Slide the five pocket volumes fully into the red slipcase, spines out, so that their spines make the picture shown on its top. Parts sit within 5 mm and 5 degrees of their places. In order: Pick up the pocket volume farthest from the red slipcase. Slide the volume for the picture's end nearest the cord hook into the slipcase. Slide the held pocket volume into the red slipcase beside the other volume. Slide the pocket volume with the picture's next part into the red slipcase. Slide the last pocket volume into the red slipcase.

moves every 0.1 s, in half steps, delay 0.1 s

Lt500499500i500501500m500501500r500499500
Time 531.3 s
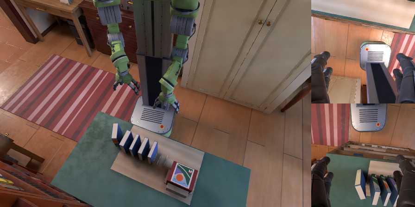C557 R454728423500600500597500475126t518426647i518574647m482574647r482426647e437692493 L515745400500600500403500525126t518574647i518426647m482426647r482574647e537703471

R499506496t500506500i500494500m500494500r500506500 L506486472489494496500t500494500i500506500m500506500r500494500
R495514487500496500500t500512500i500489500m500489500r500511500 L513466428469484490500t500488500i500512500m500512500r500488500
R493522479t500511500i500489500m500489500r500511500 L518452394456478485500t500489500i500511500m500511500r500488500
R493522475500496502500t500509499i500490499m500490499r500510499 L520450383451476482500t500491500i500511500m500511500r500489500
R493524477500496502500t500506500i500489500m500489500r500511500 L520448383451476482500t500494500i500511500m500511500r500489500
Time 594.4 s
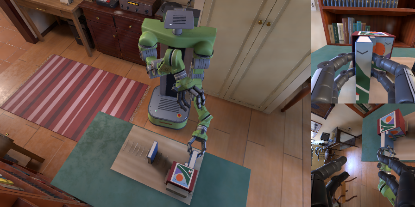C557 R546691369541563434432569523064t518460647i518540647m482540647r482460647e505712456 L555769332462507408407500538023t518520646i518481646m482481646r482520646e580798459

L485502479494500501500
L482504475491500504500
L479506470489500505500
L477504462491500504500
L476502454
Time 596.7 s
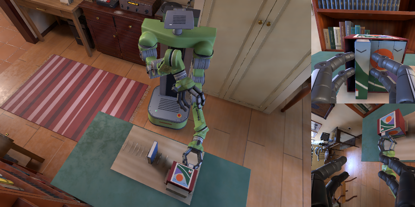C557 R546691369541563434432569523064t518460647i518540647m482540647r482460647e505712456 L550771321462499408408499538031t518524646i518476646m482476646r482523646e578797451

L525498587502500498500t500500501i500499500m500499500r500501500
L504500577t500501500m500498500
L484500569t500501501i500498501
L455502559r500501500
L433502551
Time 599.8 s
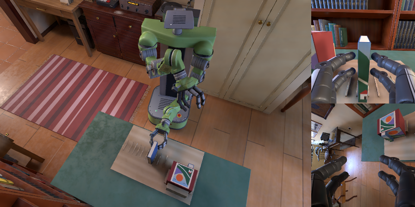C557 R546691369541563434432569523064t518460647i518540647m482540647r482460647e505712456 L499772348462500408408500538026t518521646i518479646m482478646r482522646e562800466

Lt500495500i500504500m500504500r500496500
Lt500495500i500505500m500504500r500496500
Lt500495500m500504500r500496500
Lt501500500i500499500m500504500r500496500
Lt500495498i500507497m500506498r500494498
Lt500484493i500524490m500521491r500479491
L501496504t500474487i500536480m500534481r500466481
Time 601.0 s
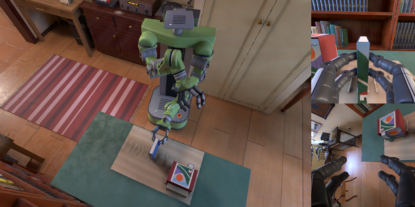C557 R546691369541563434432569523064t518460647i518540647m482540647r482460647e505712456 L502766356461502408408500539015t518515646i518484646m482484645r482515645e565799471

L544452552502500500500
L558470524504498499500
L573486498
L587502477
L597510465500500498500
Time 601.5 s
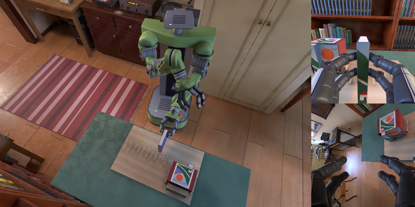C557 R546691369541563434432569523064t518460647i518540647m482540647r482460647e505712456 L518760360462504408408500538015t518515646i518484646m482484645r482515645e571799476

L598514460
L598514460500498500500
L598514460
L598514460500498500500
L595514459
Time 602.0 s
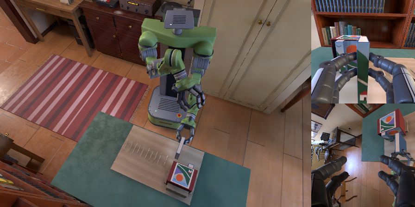C557 R546691369541563434432569523064t518460647i518540647m482540647r482460647e505712456 L544764349462505408407500538015t518515646i518484646m482484645r482515645e577799474

L595514459502498500500
L596514461
L590512464
L557508479
L521500493
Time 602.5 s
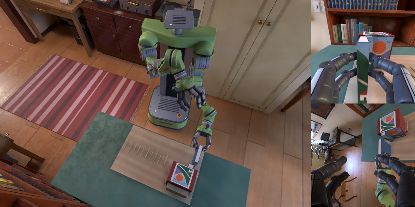C557 R546691369541563434432569523064t518460647i518540647m482540647r482460647e505712456 L567768340463507407407500537015t518515646i518484646m482484645r482515645e583799467

hold
hold
hold
hold
hold
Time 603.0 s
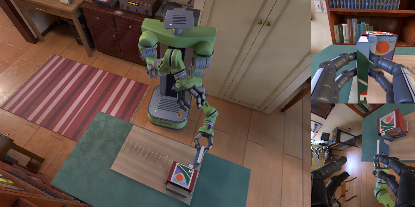C557 R546691369541563434432569523064t518460647i518540647m482540647r482460647e505712456 L567768340463507407407500537015t518515646i518484646m482484645r482515645e583799466

L497496505
hold
hold
hold
L492500492500502498500
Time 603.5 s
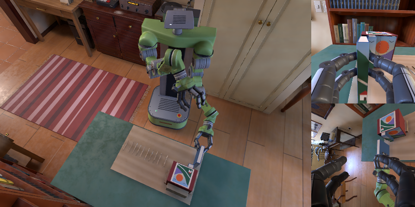C557 R546691369541563434432569523064t518460647i518540647m482540647r482460647e505712456 L567768340463507407407500537015t518515646i518484646m482484645r482515645e583799467

L486502481499502496500
L483502477
L486500481
L486498485
L488496484
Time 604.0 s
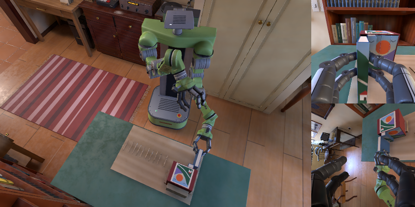C557 R546691369541563434432569523064t518460647i518540647m482540647r482460647e505712456 L563770334462507408407501538015t518515646i518484646m482484645r482515645e583798462

L488494484
L488496484
L490494484
L490496482
L489496480496500501500
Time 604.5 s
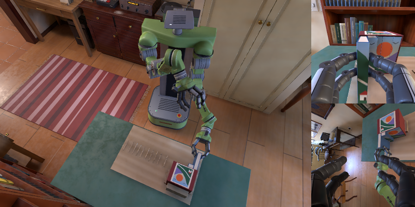C557 R546691369541563434432569523064t518460647i518540647m482540647r482460647e505712456 L561769329462507408407501538015t518515646i518484646m482484645r482515645e582796458

L487504476494500501500
L486506472491500504500
L485506468489500505500
L482504463491500504500
L478502456
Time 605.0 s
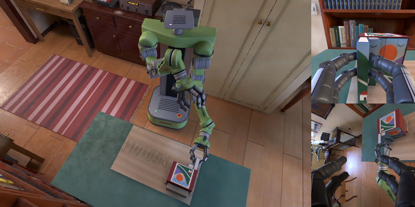C557 R546691369541563434432569523064t518460647i518540647m482540647r482460647e505712456 L557771320462500408408501538015t518515646i518484646m482484645r482515645e581796452

L478500454496500501500
L479498458
L486498474
hold
L498496502
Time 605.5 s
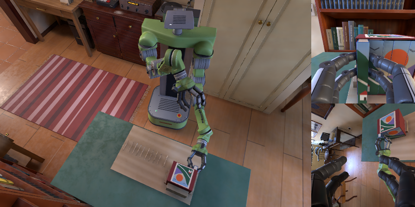C557 R546691369541563434432569523064t518460647i518540647m482540647r482460647e505712456 L554771312462499408408501538015t518515646i518484646m482484645r482515645e579793444

hold
Lt500479490i500530485m500529485r500472486
L498498502t500493497i500511496m500511496r500490496
Lt500501500i500499500m500500501r500500501
Lt500501500m500499500r500501500
Lt500501500i500499500m500499500r500501500
Lt500502499i500499499m500499499r500502499
Lt500502500i500499500m500499500r500502500
Li500499500m500499500r500502500
L499498506m500499500r500502500
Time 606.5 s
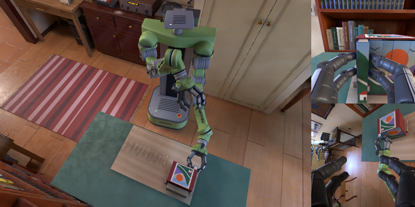C557 R546691369541563434432569523064t518460647i518540647m482540647r482460647e505712456 L554771312462499408408501538022t518519646i518480646m482481646r482518645e579793444

L507498525
L516500546r500501500
L504504548r500499500
L486510538t500501500r500500501
L475512516i500499500m500499500r500501501
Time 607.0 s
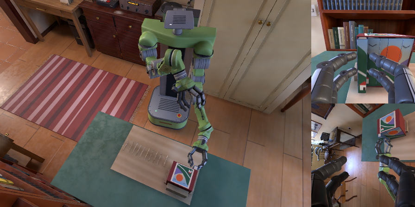C557 R546691369541563434432569523064t518460647i518540647m482540647r482460647e505712456 L555772319462499408408501538023t518519646i518480646m482480646r482520645e580797452

L473512498t500502500
L479506486r500501500
L486502483
L490494482r500501500
L490498482m500499501
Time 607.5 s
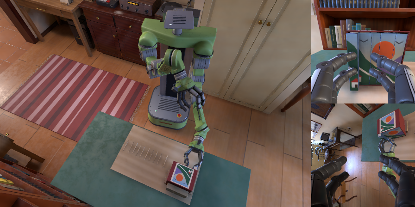C557 R546691369541563434432569523064t518460647i518540647m482540647r482460647e505712456 L550774317462499408408501538026t518521646i518479646m482479646r482521646e578796449

L490496484
L492498483
L494498491
hold
Lm500499500
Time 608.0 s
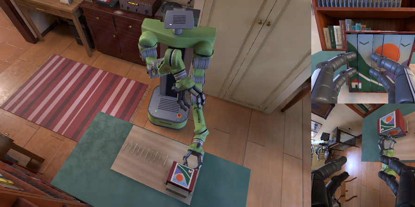C557 R546691369541563434432569523064t518460647i518540647m482540647r482460647e505712456 L548774313462499408408501538026t518521646i518479646m482479646r482521646e577794446

hold
L499498504t500504500i500496500m500495500r500504500
L507498523t500509501i500491501m500488501r500511501
L516498544t500514500i500486500m500484500r500516500
L519494559t500516500i500483500m500483500r500517500
L516488566t500517500i500481500m500483500r500517500
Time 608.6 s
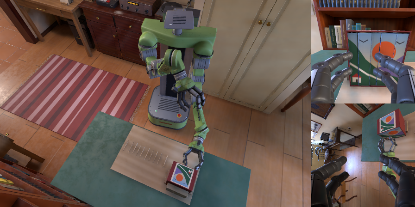C557 R546691369541563434432569523064t518460647i518540647m482540647r482460647e505712456 L551774320462499407407501538053t518535647i518466647m482464647r482535646e578797452

L511482577t500518500i500481500m500483500r500518500
L505478587t500517500i500482500m500483500r500518500
L502474592r500512500
L500472586
L500480555
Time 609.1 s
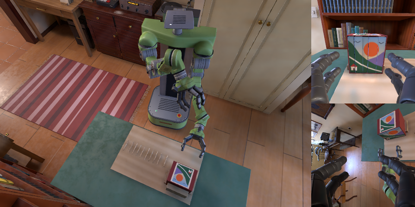C557 R546691369541563434432569523064t518460647i518540647m482540647r482460647e505712456 L553769342462499407407502538098t518557647i518443647m482443647r482557647e579801470

L499492523
L497498505i500499500
hold
hold
hold
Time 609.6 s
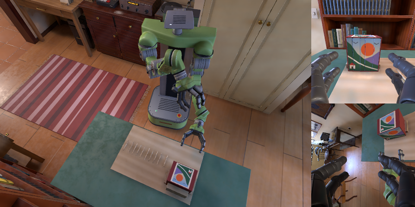C557 R546691369541563434432569523064t518460647i518540647m482540647r482460647e505712456 L553768344462499408408501538099t518557647i518442647m482442647r482557647e580801472

hold
hold
hold
hold
hold
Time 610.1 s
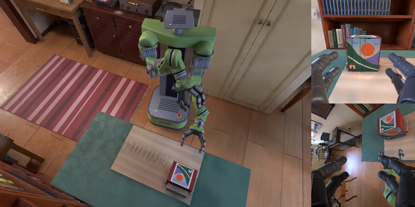C557 R546691369541563434432569523064t518460647i518540647m482540647r482460647e505712456 L553768344462499408408501538099t518557647i518442647m482442647r482557647e580801472

hold
hold
hold
hold
hold
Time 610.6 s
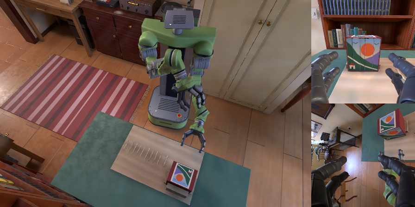C557 R546691369541563434432569523064t518460647i518540647m482540647r482460647e505712456 L553768344462499408408501538099t518558647i518442647m482442647r482557647e580801472

done
